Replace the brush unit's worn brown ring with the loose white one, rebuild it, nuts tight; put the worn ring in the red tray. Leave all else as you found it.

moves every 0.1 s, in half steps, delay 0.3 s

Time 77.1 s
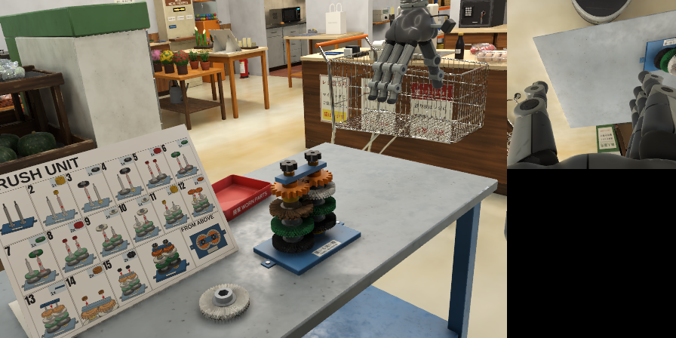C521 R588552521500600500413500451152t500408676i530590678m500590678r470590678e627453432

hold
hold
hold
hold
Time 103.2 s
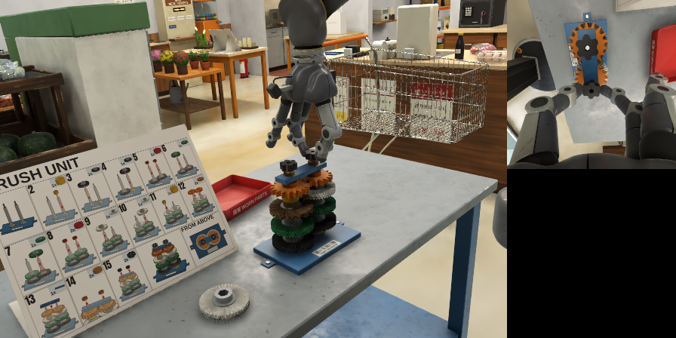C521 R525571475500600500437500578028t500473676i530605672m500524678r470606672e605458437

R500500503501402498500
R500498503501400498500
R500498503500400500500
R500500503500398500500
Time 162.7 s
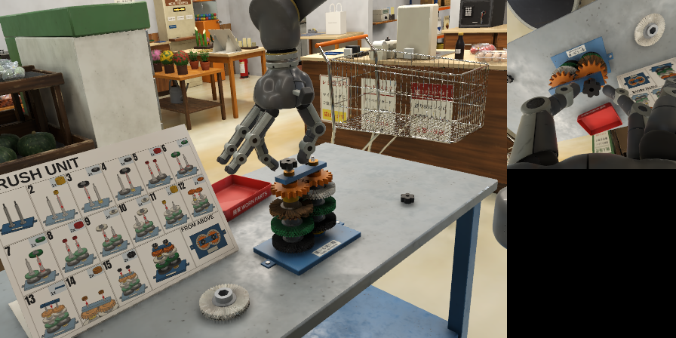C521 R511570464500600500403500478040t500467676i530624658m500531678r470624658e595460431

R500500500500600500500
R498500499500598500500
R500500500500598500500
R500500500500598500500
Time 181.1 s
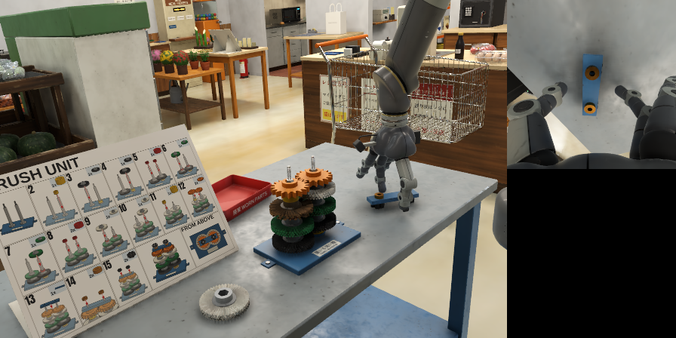C521 R577615508500600499480501598087t500444676i530623659m500554678r470624657e597467452

R473438483501494498500i500503497
R457446470501488498500
R442454460498486499500
R436460458498486499500
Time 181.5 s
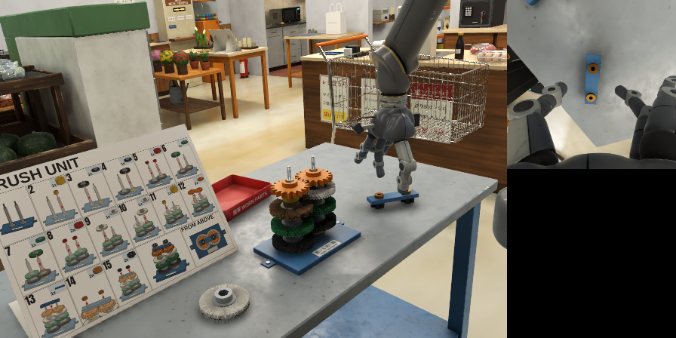C521 R575602506500600500479500598087t500444676i530622659m500554678r470624657e600462445

R436462458500486500500
R435462457500484500500
R435460457498484499500
R435462457498486499500
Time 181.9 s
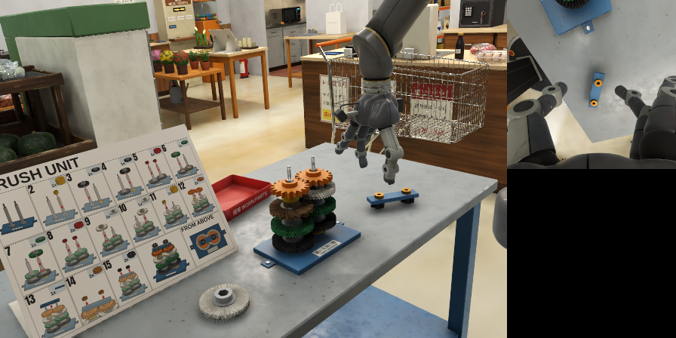C521 R564593499500600500470500595087t500444676i530622659m500554678r470624657e603458436

R435460457499486502500
R436460455499484502500
R437462457500484500500
R435462457498486499500
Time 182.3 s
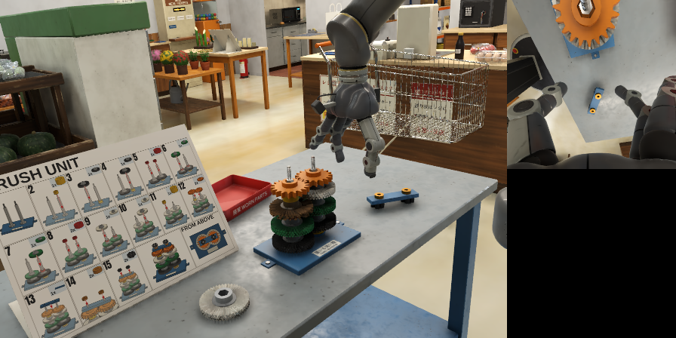C521 R547583488500600500458500591087t500444676i530622659m500554678r470624657e603456431

R435462457498486499500
R436462455499484502500
R436468455499484502500
R435476457500486500500
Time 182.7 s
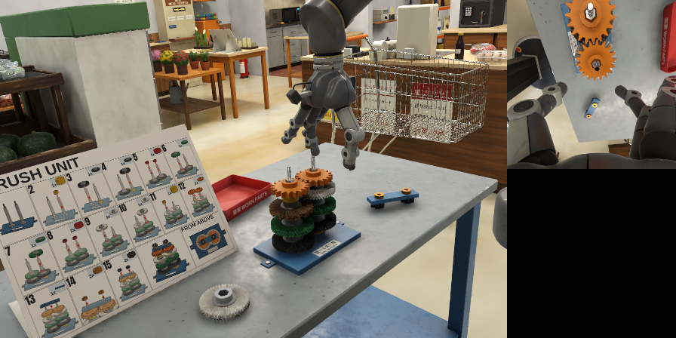C521 R535575480500600500449500586087t500444676i530622659m500554678r470624657e602456427

R439496461500486500500
R447522464500488500500
R463544475499492502500
R479558485499494502500
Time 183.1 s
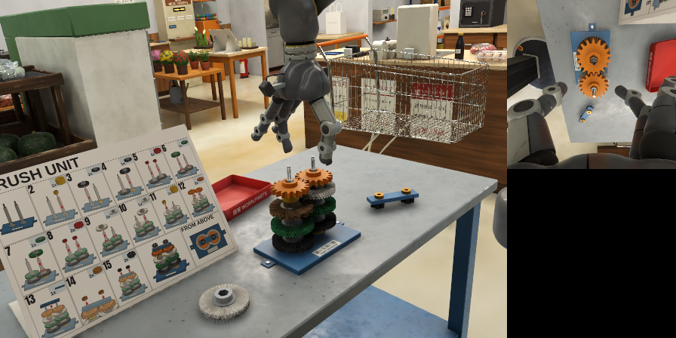C521 R519568469500600501438500579087t500444676i530622659m500554678r470624657e599457425

R492558494
R498548499
R500530500
R502514501
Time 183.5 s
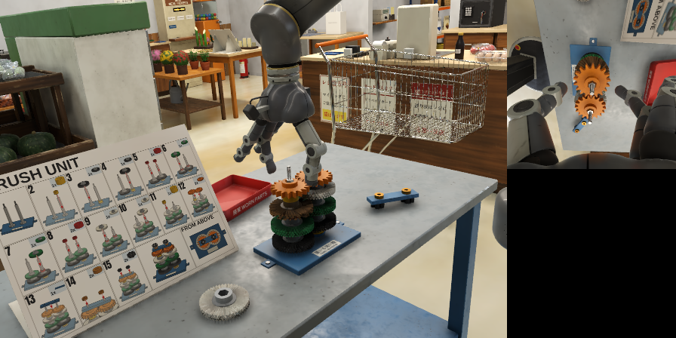C521 R512578464501600500434500575087t500444676i530622659m500554678r470624657e590461426

hold
hold
R500498500
hold
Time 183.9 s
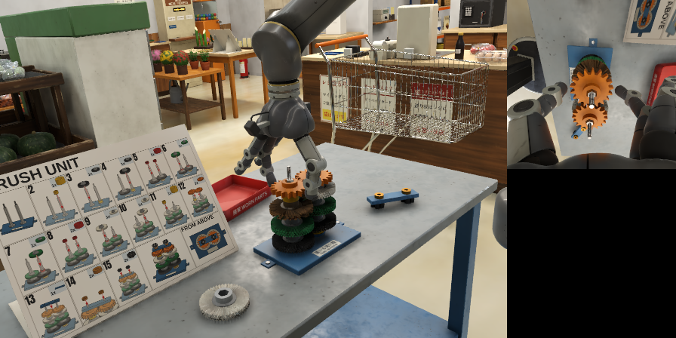C521 R512584464500600500434500575087t500444676i530622659m500554678r470624657e587463427

Rt500504500i500502498m500496500
Rt500512500m500488500
Rt500512500
R500500500t500511500m500489500
Rt500502500m500495499r500499501
Rt500507499i500499501m500486498r500494505
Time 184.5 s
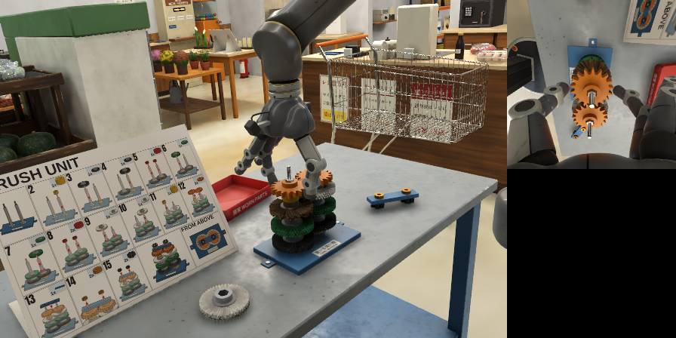C521 R512584464500600500434500575081t500447676i530622660m500551678r470624657e588463427

Rt500513498i500495504m500477495r500493506
Ri500492506r500492506
Rt500517497i500491507m500476495r500492506
Ri500492506r500492506
Ri500492505r500492505
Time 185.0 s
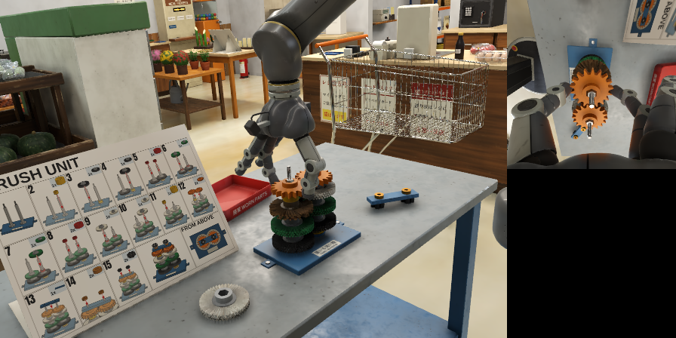C521 R512584464500600500434500575070t500452676i530620662m500545678r470620661e588463427

Ri500496502r500492505
Ri500498501r500492505
Ri500495503r500492505
R500494500i500493504r500492505
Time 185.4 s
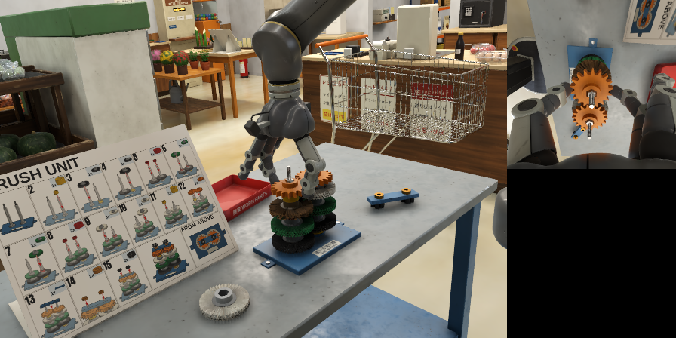C521 R512584464500600500434500575069t500453676i530609669m500545678r470611667e588463427

R500470500i500494503r500492504
R500440500
R504418501i500497501
R509418508500496500500i500496502r500497501
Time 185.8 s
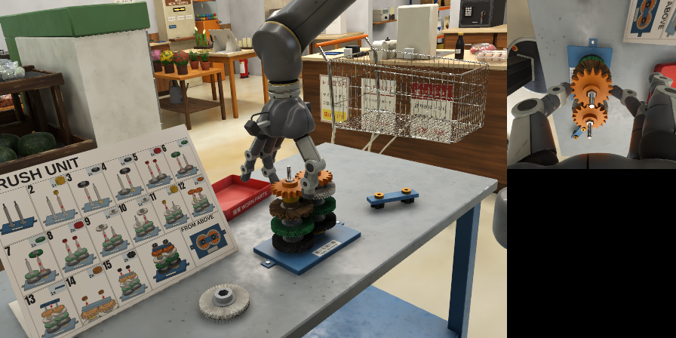C521 R512584464500600500434500575069t500453676i530604673m500545678r470601673e588463427

R534448531500488500500
R556484551498480499500i500496502
R559506554498478499500
R548514542501482498500
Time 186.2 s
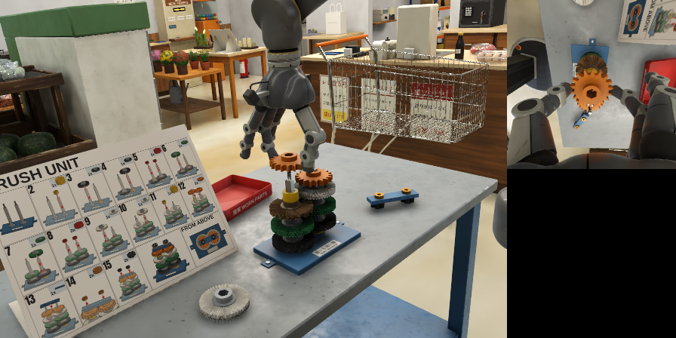C521 R512568464499600500433499574069t500453676i530599675m500545678r470596676e595459425

R526510522501490498500
R508502506
R502500501
hold
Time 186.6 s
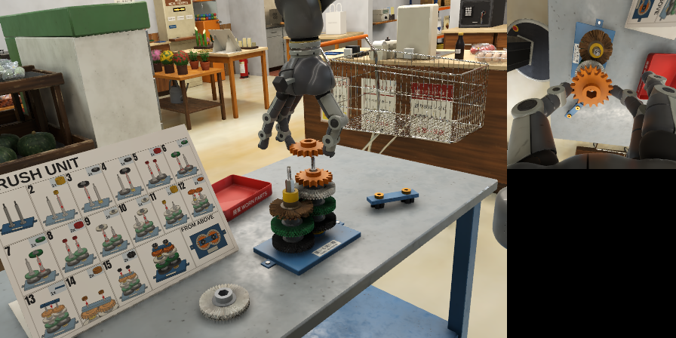C521 R524568475500600500423500563069t500453676i530595676m500545678r470594676e601457428

R500502500
R500518500
R500534500
R500538500e482508500
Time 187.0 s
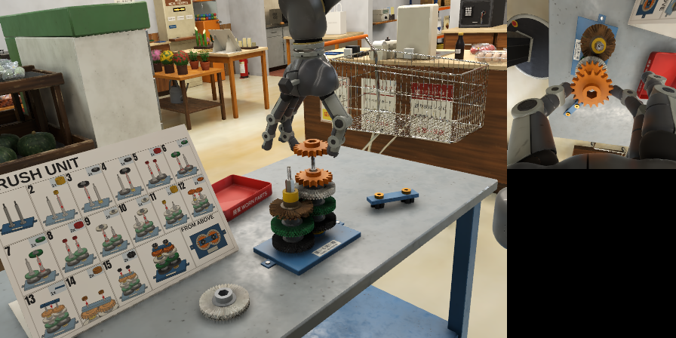C521 R525568475500600500422500562069t500453676i530595676m500545678r470594676e601457428

R500534500
R501526498
R503520500
R502510501
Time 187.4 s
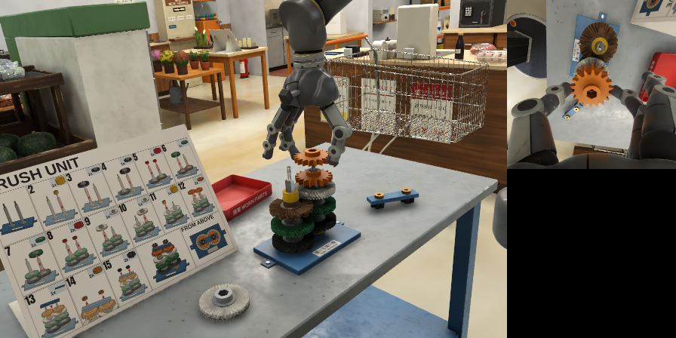C521 R525574475500600500422500562069t500453676i530595676m500545678r470594676e598458428

hold
hold
Rt500512498m500482497
R500500500t500504500m500494500
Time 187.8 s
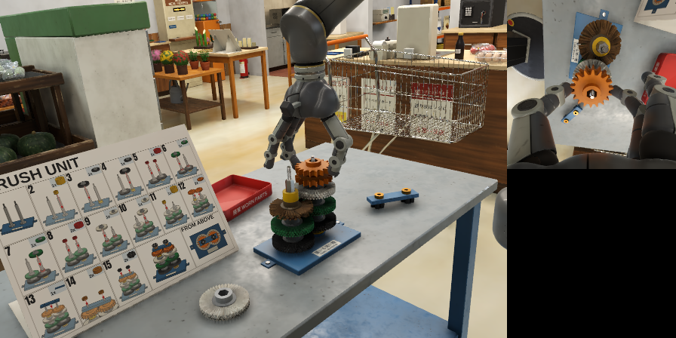C521 R525579475500600500422500562069t500453676i530595676m500545678r470594676e596459429

Rt500499500m500501500
Rt500498500m500502500
Rt500497501m500503500
Rt500496501m500503500
Rt500479502i500514492m500521500r500514493
Rt500476501i500522487m500522500r500517491
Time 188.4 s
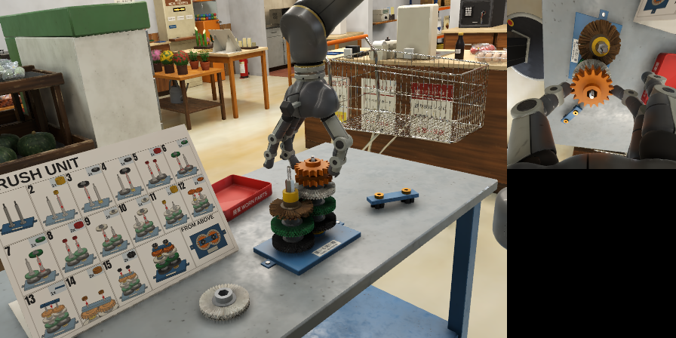C521 R525579475500600500422500562073t500451676i530595676m500548678r470594676e596459429

Rt500480499i500523485m500517499r500517490
Rt500490498i500516489m500506499r500516489
Rt500498498i500510492r500514490
Rt500501499r500511492
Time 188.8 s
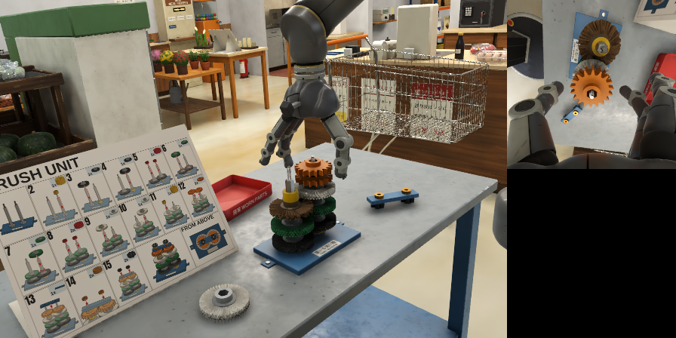C521 R525579475500600500422500562111t500433678i530611668m500566678r470607670e596459429

Ri500502498r500506495
Ri500503497
hold
Ri500504496r500502498
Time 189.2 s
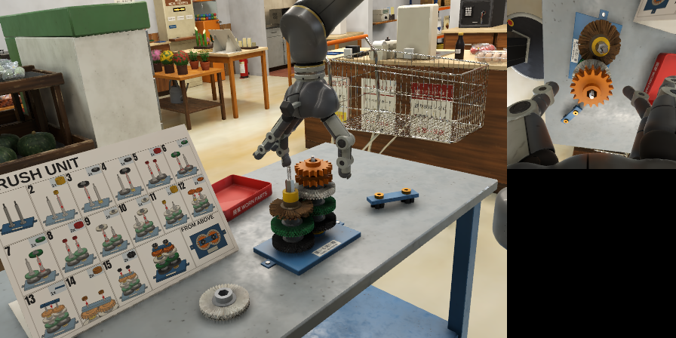C521 R525579475500600500422500562117t500428676i530622660m500569678r470624658e596459429

R500502500
R500510500500504500500i500504496
R500520500500510500500
R500524500500512500500i500505496
R500524500500512500500
R502524501500512500500i500503497
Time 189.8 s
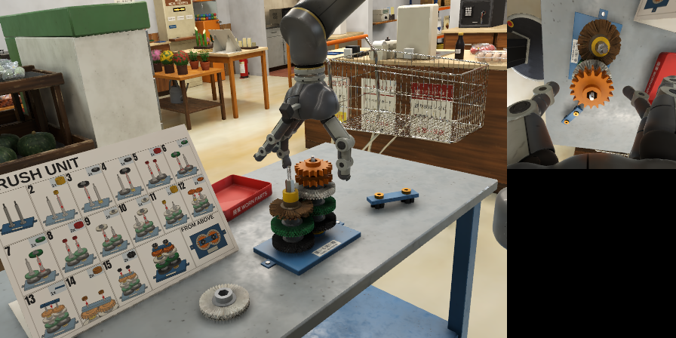C521 R525580475500600500423500564117t500429676i530622660m500569678r470623659e596459429

R502524501500510500500
R500524500500510500500
R498522499500510500500
R501512498500506500500
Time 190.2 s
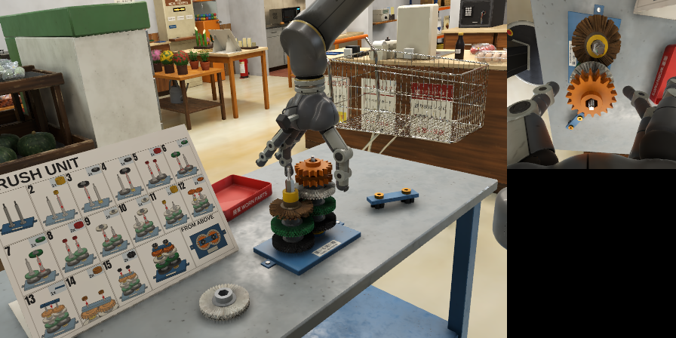C521 R525586476500600500430500571117t500429676i530625656m500569678r470623659e593461430

hold
R500498500
hold
hold
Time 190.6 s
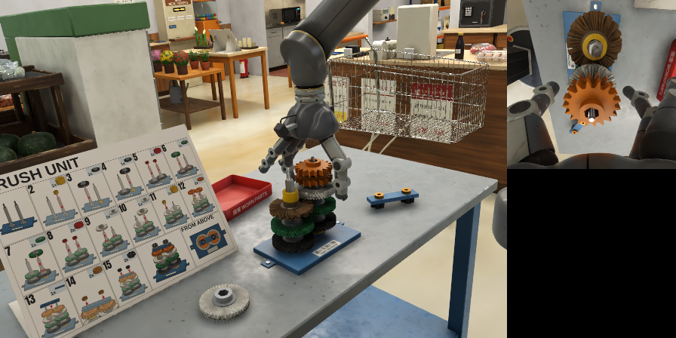C521 R525589475501600500434501575117t500429676i530625656m500569678r470623659e591462431

hold
Rt500508500m500491500r500502498
Rt500512500m500487500
Rm500487500
Rt500507500m500487501
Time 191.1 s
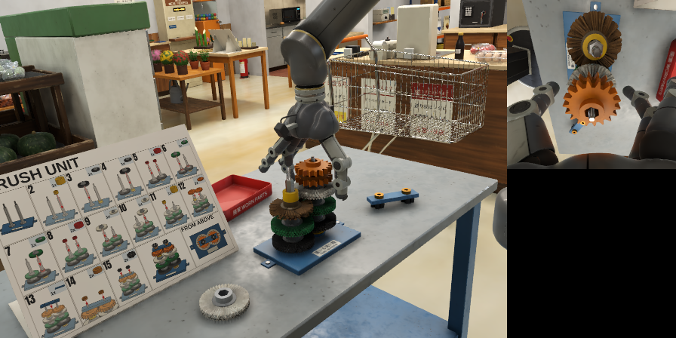C521 R525589475501600500434500575117t500429676i530625656m500569678r470623659e591462431

Rt500505500m500487501
Rt500505500m500495500
Rt500507500m500501500
Rt500509500
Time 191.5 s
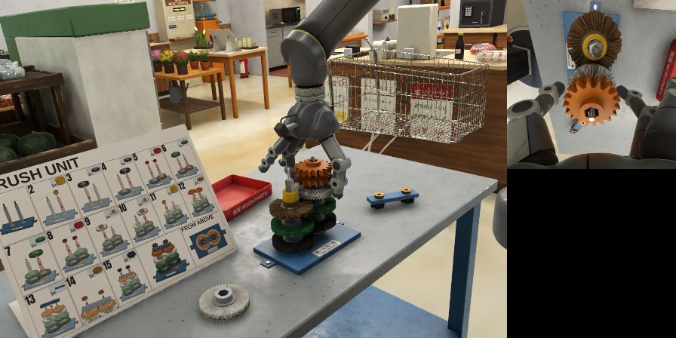C521 R525589475501600500434500575093t500439676i530625656m500555678r470622660e591462431

Rt500498500i500499501m500497500
Rt500499500i500496503m500488499r500501499
Rt500503500i500493506m500482498r500497503
Rt500507500i500493506m500482498r500493506
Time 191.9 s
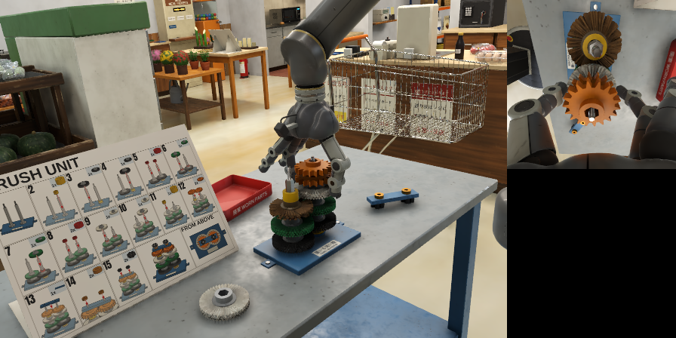C521 R525589475500600500434500575087t500445676i530625656m500555678r470622660e591462431

Rt500510499i500492506m500482498r500491507
Ri500492506r500491506
Ri500492506r500493505
Ri500492505r500494504
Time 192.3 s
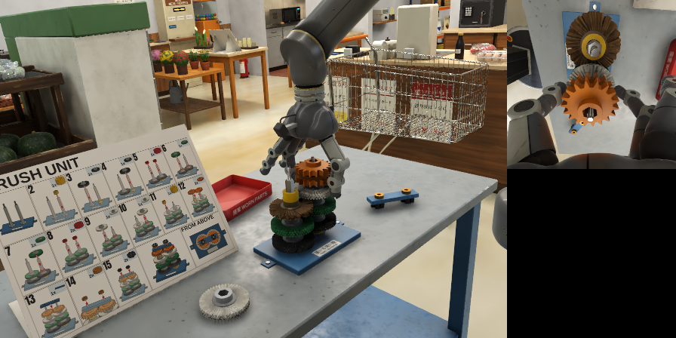C521 R525589476500600500434500575085t500443676i530619662m500551678r470617663e591462431

Rt500509500i500492505r500492505
Ri500492505r500495503
Ri500492505r500496502
Ri500492504r500497501
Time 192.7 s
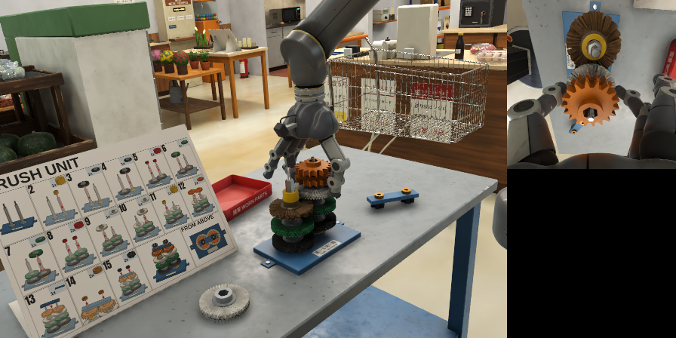C521 R525589476500600500434500575084t500444676i530609669m500551678r470608670e591462431

hold
Ri500496502r500496502
Ri500496501r500495502
hold
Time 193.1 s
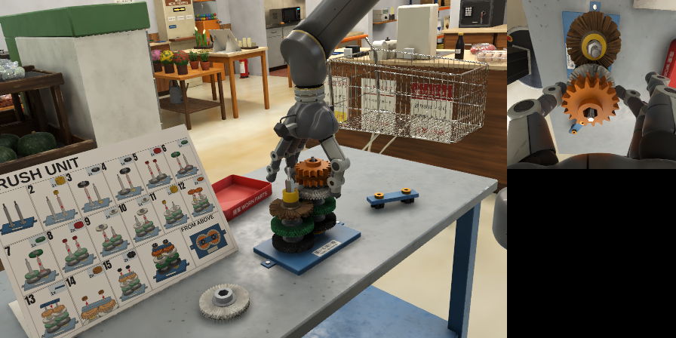C521 R525589476500600500434500575084t500444676i530599674m500551678r470602673e591462431

R501488498i500498501r500496502
R501464498
R501442498
R501432498
R501430498
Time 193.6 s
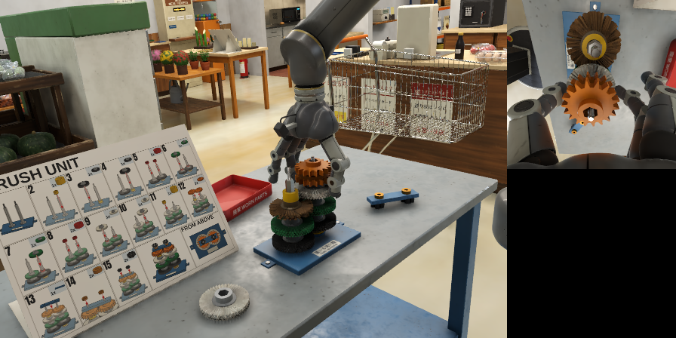C521 R525589476501600500434500575084t500444676i530594676m500551678r470597675e591462430

R501430498
R507432511500500500500
R512438530
R521458553
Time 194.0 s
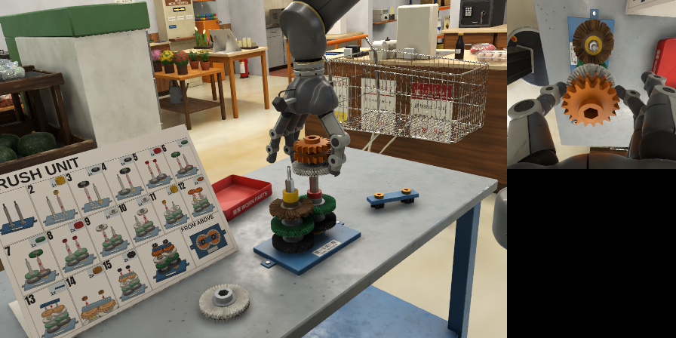C521 R525577475500600500434500575084t500444676i530595676m500551678r470596676e598458428

R530488577
R534522582
R529552572
R524572559
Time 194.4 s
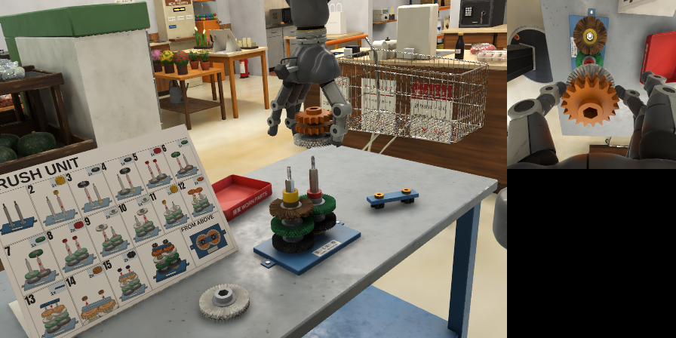C521 R527563480500600500434499575084t500443676i530595676m500551678r470596676e602456428

R520584548
R519588544
R517588542
R517588542
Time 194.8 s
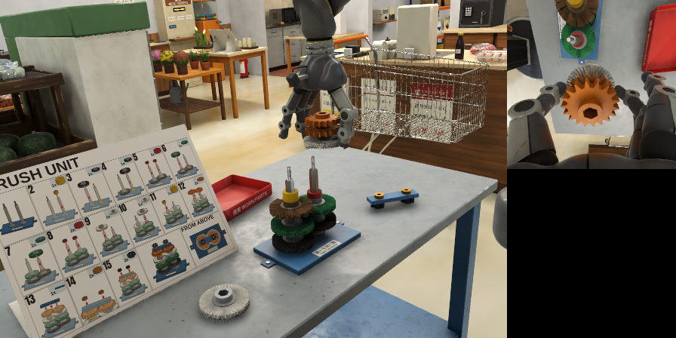C521 R533570496500600500434500575084t500443676i530595676m500551678r470596676e597460435

R518590541e464536541
R515588535
R511588527
R507578516
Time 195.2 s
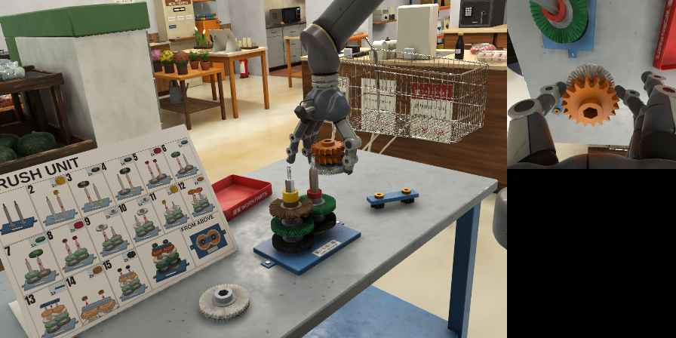C521 R538592507501600500434501575084t500443676i530595676m500551678r470595676e590467445

R502558507
R500538500
R498526499
R500516500
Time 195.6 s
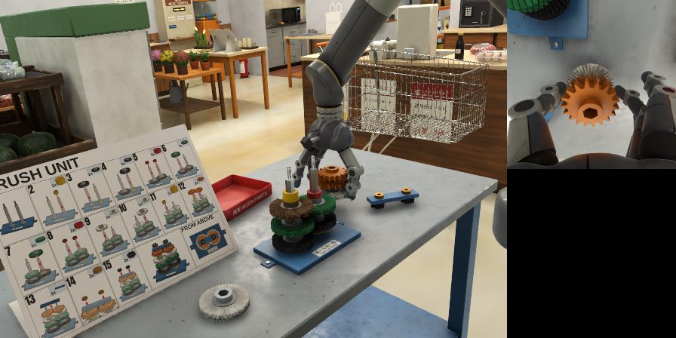C521 R541611513501600500434501575084t500443676i530595676m500551678r470595676e583475454

hold
R501500498
hold
hold
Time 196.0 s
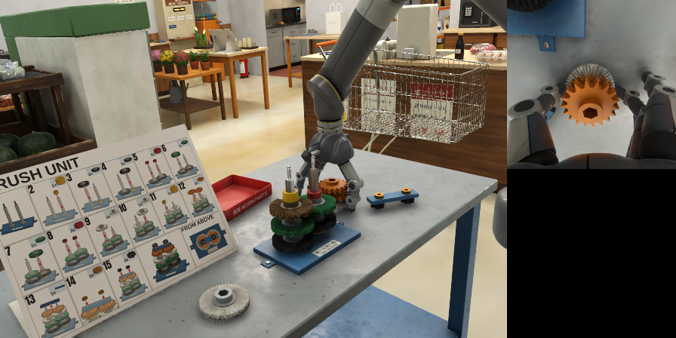C521 R540617514500600500434500575084t500443676i530595676m500550678r470595676e581479456

R500502500t500505500m500492500
Rt500501500m500499500
Rt500498500m500502500
Rt500497501m500503500
Rt500496501m500503500
Rt500487501i500509496m500512500r500508496
Rt500481500i500517491m500516500r500517491
